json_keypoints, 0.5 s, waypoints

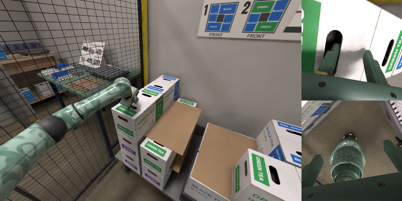R 272 -449 742, 0 1 -100, -65 -76 0, 110. L 728 293 596, 59 4 -81, 79 -23 57, 44. Base. Head 17 33. Camera 202 26 996, 80 25 -55, 29 -96 0
{"right": {"points": [272.0, -449.8, 862.4, 313.9, -399.7, 742.5, 229.4, -498.5, 742.2]}, "left": {"points": [657.1, 287.7, 692.2, 753.1, 285.5, 613.6, 702.8, 300.1, 577.4]}, "base": [0.0, 0.0, 0.000], "head": [0.298, 0.580]}

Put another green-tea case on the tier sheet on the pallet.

{"right": {"points": [272.2, -448.7, 862.1, 314.9, -399.4, 742.3, 230.3, -498.1, 742.0]}, "left": {"points": [642.3, 295.0, 667.5, 751.5, 288.9, 610.6, 715.7, 299.2, 568.6]}, "base": [0.0, 0.1, 0.000], "head": [0.297, 0.577]}
